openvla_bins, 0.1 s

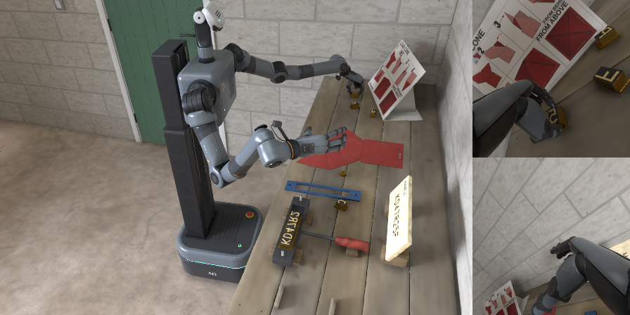R 299 -87 1249, 53 -40 74, 84 14 -53, 96, tips 17 -13 122, 29 106 123, 6 107 125, -18 107 121. L 671 -368 2116, 16 69 71, -98 1 22, 17, tips 16 -22 123, 25 -67 125, 6 -44 73, -13 -40 65. Base. Camera 1056, -8 -80 -60

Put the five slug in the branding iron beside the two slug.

128 128 128 128 128 128 255 128 128 128 128 128 128 128 128 128 128 128 128 128 127 128 128 128 128 5 128 126 128 128 129 128 128 128 127 128 128 127 128 128 128
